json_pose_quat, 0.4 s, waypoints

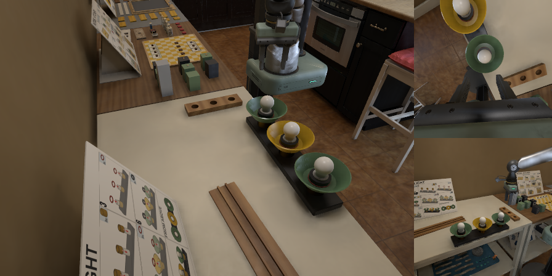R 374 -246 1046, 1 0 -100, -33 -94 -1, 54. Base. Camera 1055 -657 1424, -73 21 -65, 30 95 -3
{"arm": {"position": [0.374, -0.246, 1.046], "rotation": [0.003, -0.986, 0.168, -0.004], "gripper": 0.054}, "base": [0.000, 0.000, 0.000]}

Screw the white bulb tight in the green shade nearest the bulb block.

{"arm": {"position": [0.368, -0.242, 1.058], "rotation": [0.004, -0.986, 0.168, -0.002]}}
